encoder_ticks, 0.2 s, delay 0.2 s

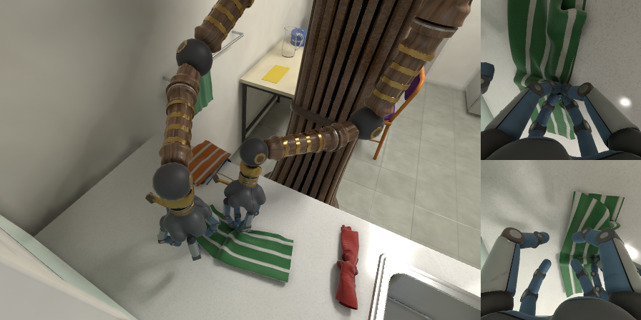R joints 15 54 -74 59 52 -84 -105, 775 -52 1002, -1 0 -100, -84 55 1, 70, tips 0 -45 179, 45 0 179, 0 45 179, -45 0 179. L joints -22 8 -7 92 -12 -85 86, 631 11 939, 33 7 -94, -51 -83 -24, 5, tips 0 9 179, 12 2 178, 2 -16 179, -12 0 180. Torso joints 636. Camera 936 250 1701, -53 -40 -75, -61 79 0
2217,2661,1205,2724,2635,1092,850,70,0,-45,179,45,0,179,0,45,179,-45,0,179,1795,2138,1964,3096,1910,1083,3026,5,0,9,179,12,2,178,2,-16,179,-12,0,180,636

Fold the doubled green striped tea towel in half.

2157,2661,1218,2677,2632,1114,866,70,0,-45,179,45,0,179,0,45,179,-45,0,179,1783,2098,1948,3125,1841,1150,3063,0,0,-6,170,-10,0,164,0,9,165,12,0,164,636
